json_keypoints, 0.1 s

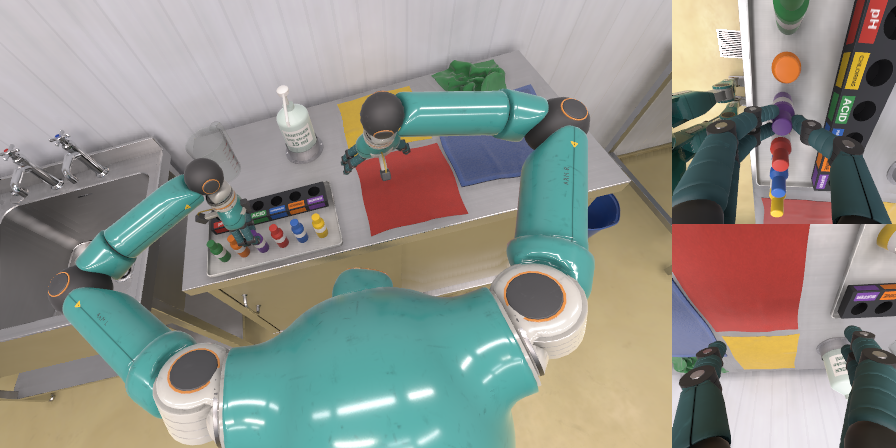R 460 -119 1079, 43 1 -90, 0 100 1, 126, tips 0 -75 146, 12 74 147, -12 74 147. L 403 228 988, 1 0 -100, 100 0 1, 13, tips 0 16 146, 12 -13 146, -12 -16 147. Base. Camera -56 -32 1665, 53 5 -85, -18 -97 -18
{"right": {"points": [408.2, -119.6, 1187.3, 459.6, -192.1, 1078.4, 459.6, -46.0, 1079.3], "thumb": [0.0, -74.9, 145.6], "index": [11.5, 73.6, 146.7], "middle": [-11.5, 73.6, 146.7]}, "left": {"points": [402.2, 227.5, 1108.0, 419.7, 227.8, 988.1, 386.8, 227.7, 987.9], "thumb": [0.0, 15.6, 145.5], "index": [11.5, -13.3, 146.4], "middle": [-11.5, -15.5, 146.8]}, "base": [0.0, 0.0, 0.000]}

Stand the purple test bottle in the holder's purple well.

{"left": {"points": [402.2, 227.5, 1120.0, 413.3, 227.8, 1000.1, 393.3, 227.7, 999.9], "thumb": [0.0, 8.7, 143.1], "index": [11.5, -8.3, 144.4], "middle": [-11.5, -8.5, 144.8]}, "base": [0.0, -0.1, 0.000]}
